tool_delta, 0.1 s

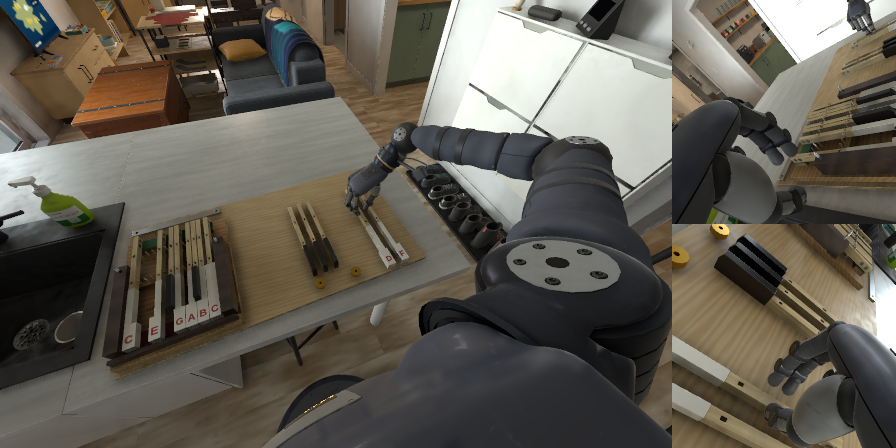R 74 539 479, -3 100 -1, -92 -3 -38, 14, tips 15 32 124, 24 61 126, 6 61 125, -10 40 66, -21 39 59. L -577 365 106, 25 90 35, -52 44 -73, 27, tips 15 -26 124, 24 -68 125, 6 -68 125, -10 -40 66, -21 -39 60. Base. Camera 1497, 0 79 62, 100 0 0

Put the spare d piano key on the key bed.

R500499505t500499500m500500500r500500500l500500500 L500500500t500500500i500500500m500500500r500500500l500500500 B500500500
